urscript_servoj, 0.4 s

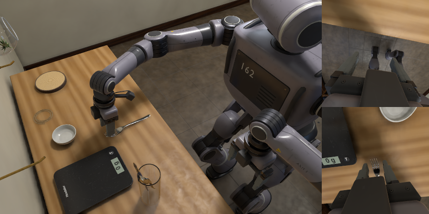R joints 87 20 -78 51 79 -91 28, 614 -203 47, 10 1 -99, 5 -100 -1, 43. L joints 95 49 -76 123 102 -103 77, 345 194 120, 0 0 -100, 0 -100 0, 94. Torso joints 257. Camera 727 379 787, -33 -58 -75, -86 50 0
servoj([1.5158, 0.3488, -1.3669, 0.8953, 1.3748, -1.5886, 0.4821]) # right
rq_move(137) # right
servoj([1.6506, 0.8477, -1.3219, 2.1517, 1.7880, -1.7979, 1.3364]) # left
rq_move(0) # left
set_torso([0.257])

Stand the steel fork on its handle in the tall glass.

servoj([1.5100, 0.3368, -1.3697, 0.8733, 1.3731, -1.5911, 0.4723]) # right
servoj([1.6501, 0.8481, -1.3216, 2.1512, 1.7884, -1.7976, 1.3356]) # left
